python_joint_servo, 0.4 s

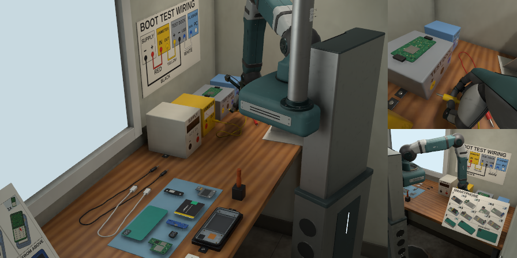R joints 29 67 106 -25 54, 538 -227 866, 35 36 -86, 30 -92 -26, 0, tips 17 35 106, 19 55 107, 6 45 63. Torso joints 835. Base. Camera -763 1199 1755, 66 -61 -45, -69 -72 -4
arm.servo_j([0.512, 1.172, 1.844, -0.438, 0.950])
arm.gripper.move(0.000)
arm.move_thumb(0.017, 0.035, 0.106)
arm.move_index(0.019, 0.055, 0.107)
arm.move_middle(0.006, 0.045, 0.063)
torso.move(0.835)
base.move(0.000, 0.000, 0.000)

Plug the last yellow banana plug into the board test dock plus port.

arm.servo_j([0.533, 1.228, 1.756, -0.390, 0.939])
arm.move_thumb(0.019, 0.051, 0.097)
arm.move_index(0.022, 0.041, 0.098)
